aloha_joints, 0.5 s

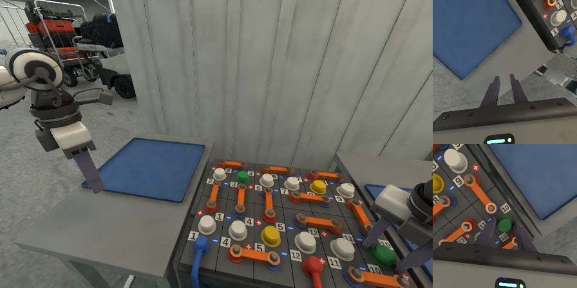R joints 69 96 -71 132 84 -88 99, 305 -418 36, 5 -10 -99, -89 -45 0, 50. L joints 98 43 -81 89 -85 105 -4, 500 241 151, 0 0 -100, -77 -64 0, 30. Torso joints 313. Base. Camera 158 -12 463, 83 -11 -54, -13 -99 0
[1.705, 0.753, -1.412, 1.549, -1.475, 1.825, -0.062, 0.23, 1.209, 1.683, -1.248, 2.298, 1.468, -1.535, 1.731, 0.39, 0.313, 0.000, 0.000, 0.000]

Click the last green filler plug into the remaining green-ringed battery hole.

[1.708, 0.752, -1.411, 1.547, -1.474, 1.828, -0.062, 0.23, 1.342, 1.672, -1.087, 2.239, 1.660, -1.772, 1.674, 0.39, 0.312, 0.000, 0.000, 0.000]
